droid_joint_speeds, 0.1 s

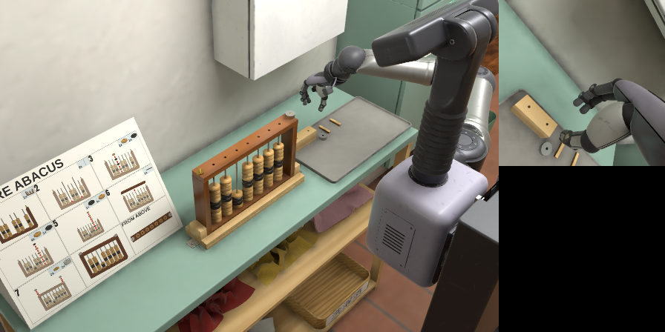R joints 93 73 89 104 -110 -60 36, 540 -283 146, 0 0 -100, 100 0 0, 35, tips 12 15 104, 21 64 106, 5 63 105, -9 34 55. Torso joints 720. Base. Camera -277 762 1086, 54 -52 -66, -70 -71 0

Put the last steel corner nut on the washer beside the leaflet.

[-0.30, 0.09, -0.31, -0.24, -0.15, 0.65, -0.10, 0.56, 0.000, 0.000, 0.000, 0.000, 0.000, 0.000, 0.000, 0.000, 0.000, 0.000, 0.000, 0.000, 0.000, 0.000, 0.000, 0.00]
